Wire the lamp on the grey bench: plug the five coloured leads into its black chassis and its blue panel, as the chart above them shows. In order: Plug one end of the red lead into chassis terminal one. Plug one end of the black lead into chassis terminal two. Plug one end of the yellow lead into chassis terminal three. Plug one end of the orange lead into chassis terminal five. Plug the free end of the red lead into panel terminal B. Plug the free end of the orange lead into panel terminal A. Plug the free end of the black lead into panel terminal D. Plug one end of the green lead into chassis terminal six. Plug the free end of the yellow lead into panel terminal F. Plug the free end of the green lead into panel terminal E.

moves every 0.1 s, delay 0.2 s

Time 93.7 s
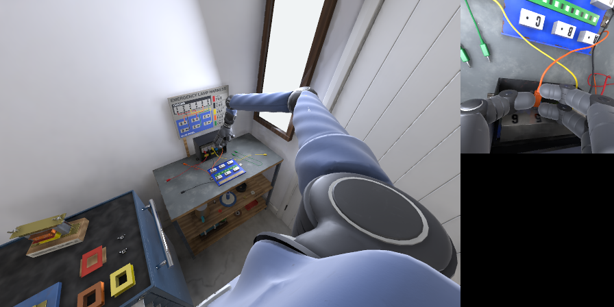C541 R481686479471596493429474434004t500486659i515512660m485513660e574568408 E459541

hold
Rt500503499m500497499
Rt500502499m500498499
R500498499t500501500i500499500m500499500
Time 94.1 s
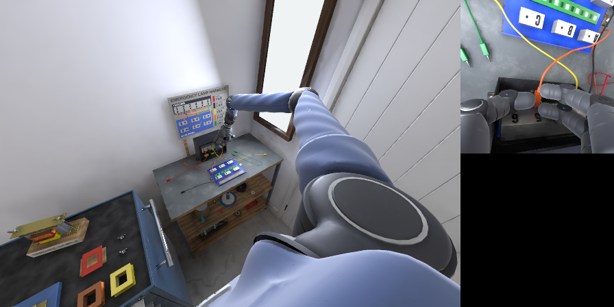C541 R480686479471595493429474435004t500486659i515513660m485513660e574568408 E459541

R501498497t500499500i500501500m500501500
Rt500497500i500502500m500502500
R502498496i500503500m500503500
R505498490
R509498485i500502500e511498497
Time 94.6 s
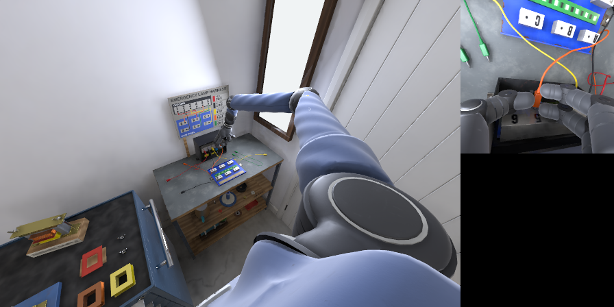C541 R481686479471595493429473435008t500484659i515514660m485514660e576568407 E459541

R509498486
R505497489
R500497492
R495495494
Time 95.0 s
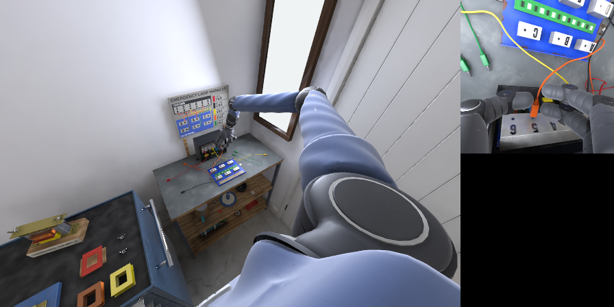C541 R484686474471595493429474435010t500483659i515516660m485516660e581567406 E459541

R495496498
R496497502
R496498504
R496498504
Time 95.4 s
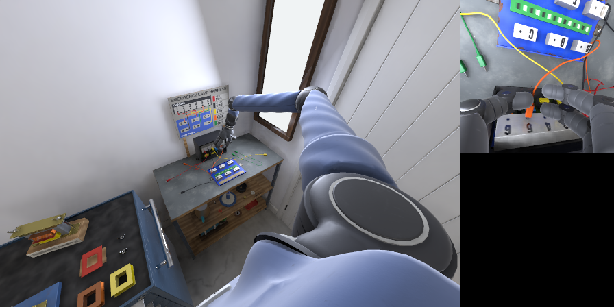C541 R482685473471595493429473435010t500483659i515516660m485516660e581566406 E459541

R497498503
R496498504
R496498504t500499501
R496498503
